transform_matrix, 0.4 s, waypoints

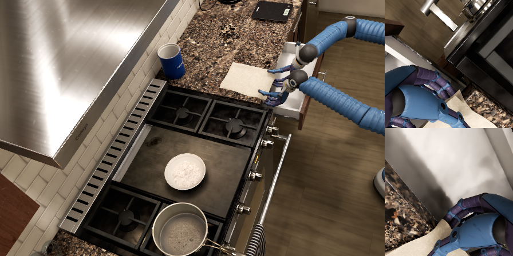R 756 -621 910, 79 -51 -33, -24 23 -94, 56, tips 15 6 144, 23 77 142, 6 78 142, -10 78 137. L 863 -517 913, 60 -72 -35, 25 -25 94, 56, tips 15 -7 144, 23 -77 142, 6 -77 142, -11 -78 138. Camera 1418 565 2310, -9 -61 -79, -92 36 -17
right matrix: -0.560 -0.238 0.794 0.756 -0.826 0.234 -0.513 -0.621 -0.063 -0.943 -0.327 0.910; gripper: 0.056; thumb: 0.015 0.006 0.144; index: 0.023 0.077 0.142; middle: 0.006 0.078 0.142; ring: -0.010 0.078 0.137
left matrix: 0.758 0.249 0.603 0.863 0.651 -0.248 -0.717 -0.517 -0.029 0.936 -0.350 0.913; gripper: 0.056; thumb: 0.015 -0.007 0.144; index: 0.023 -0.077 0.142; middle: 0.006 -0.077 0.142; ring: -0.011 -0.078 0.138

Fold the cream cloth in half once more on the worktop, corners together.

right matrix: -0.558 -0.219 0.800 0.752 -0.827 0.226 -0.515 -0.617 -0.068 -0.949 -0.307 0.919; gripper: 0.055; thumb: 0.014 0.006 0.144; index: 0.023 0.076 0.142; middle: 0.006 0.077 0.142; ring: -0.010 0.077 0.137
left matrix: 0.759 0.237 0.607 0.859 0.651 -0.234 -0.722 -0.513 -0.029 0.943 -0.331 0.922; gripper: 0.054; index: 0.023 -0.075 0.142; middle: 0.006 -0.076 0.142; ring: -0.011 -0.076 0.138
